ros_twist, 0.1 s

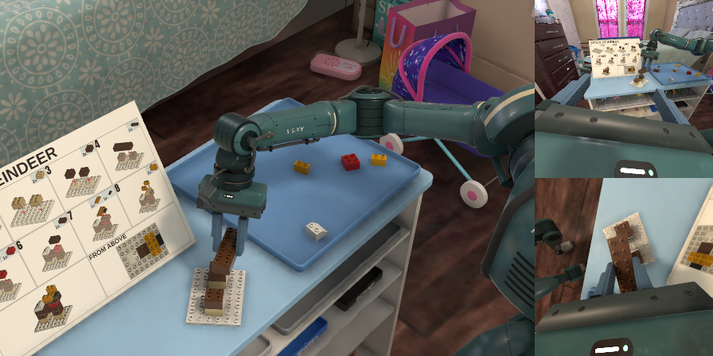R 547 -169 106, 6 29 -95, 98 -22 0, 30. L 361 292 266, 63 -78 -7, -77 -59 -24, 110. Base. Camera 482 741 1039, 0 -76 -65, -100 -1 2

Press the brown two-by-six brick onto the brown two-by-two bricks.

right_twist: {linear: {x: 0.054, y: 0.064, z: -0.055}, angular: {x: 0.00, y: -0.01, z: 0.46}}
right_gripper: {position: 0.000}
left_twist: {linear: {x: 0.000, y: 0.000, z: 0.000}, angular: {x: 0.00, y: 0.00, z: 0.00}}
left_gripper: {position: 0.110}
cmd_vel: {linear: {x: 0.000, y: 0.000}, angular: {z: 0.00}}
